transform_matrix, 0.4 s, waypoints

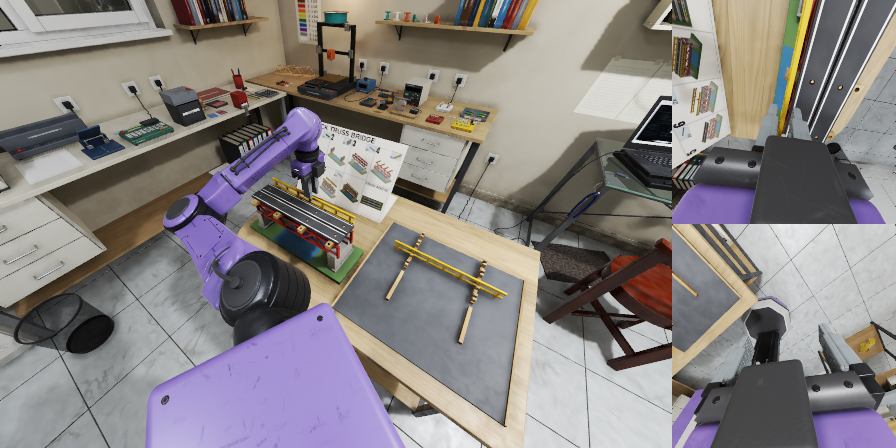R 397 -256 343, 0 0 -100, -1 -100 0, 94. L 281 605 199, 0 0 -100, -89 -46 -1, 20. Head 62 47. Camera 87 71 650, 32 60 -73, 88 -47 0
right matrix: 1.000 -0.009 0.001 0.397 -0.009 -1.000 0.003 -0.256 0.001 -0.003 -1.000 0.343; gripper: 0.094
left matrix: 0.455 -0.890 0.005 0.281 -0.890 -0.455 0.002 0.605 0.000 -0.005 -1.000 0.199; gripper: 0.020
head: 1.083 0.819

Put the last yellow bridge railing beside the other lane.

right matrix: 1.000 -0.009 0.000 0.397 -0.009 -1.000 0.003 -0.256 0.000 -0.003 -1.000 0.343
left matrix: 0.455 -0.891 0.003 0.354 -0.891 -0.454 0.002 0.518 0.000 -0.003 -1.000 0.224
head: 1.080 0.819
